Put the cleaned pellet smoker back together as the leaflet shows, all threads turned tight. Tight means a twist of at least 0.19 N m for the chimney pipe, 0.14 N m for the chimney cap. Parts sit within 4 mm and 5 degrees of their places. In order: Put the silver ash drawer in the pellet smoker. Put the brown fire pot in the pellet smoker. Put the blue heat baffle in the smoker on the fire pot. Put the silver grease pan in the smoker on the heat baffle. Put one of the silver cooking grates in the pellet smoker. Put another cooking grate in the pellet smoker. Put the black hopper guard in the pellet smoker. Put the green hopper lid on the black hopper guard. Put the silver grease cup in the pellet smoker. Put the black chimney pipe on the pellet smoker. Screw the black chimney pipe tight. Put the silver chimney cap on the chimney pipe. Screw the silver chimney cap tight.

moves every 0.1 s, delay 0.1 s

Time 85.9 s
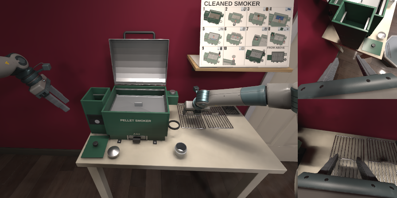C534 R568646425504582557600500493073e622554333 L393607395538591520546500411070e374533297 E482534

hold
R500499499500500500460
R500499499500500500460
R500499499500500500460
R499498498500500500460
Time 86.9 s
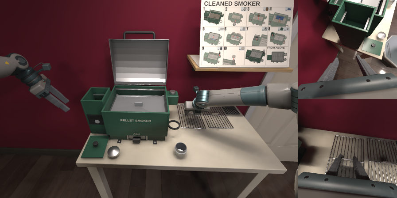C534 R568645424504582557600500493044e622554333 L393607395538591520546500411070e374533297 E482534

R500459470e519483483
R501455453e528484474
R503454443e530488470
R503448445e528488470
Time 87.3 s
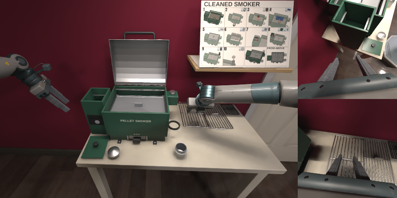C534 R568634415504582557600500493044e627550328 L393608395538591520546500411070e374534297 E482534

R502441454e525487472
R499432467e517483479
R496427479500499500500e508479487
R488426488
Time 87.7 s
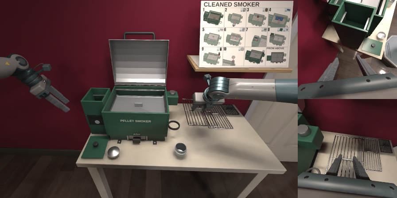C534 R568616402504582557600500493044e636546318 L393608395538591520546500411070e373534297 E482534

R478427493
R464435496
R449447497
R436462497e454466537
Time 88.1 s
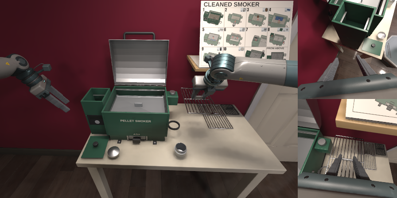C534 R561594400503582557600500494044e634538319 L393608395538591520546500411070e373534297 E482534

R428476497e446469541
R425487496e441472541
R424494497501499500500e437478540
R423499497e434482538
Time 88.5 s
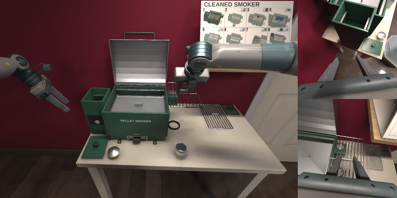C534 R540587399504582557600500494044e619528331 L393608395538591520546500411070e374534297 E482534

R423501498e431485535
R423502499e429489532
R423501500e427492529
R423502502e426497526
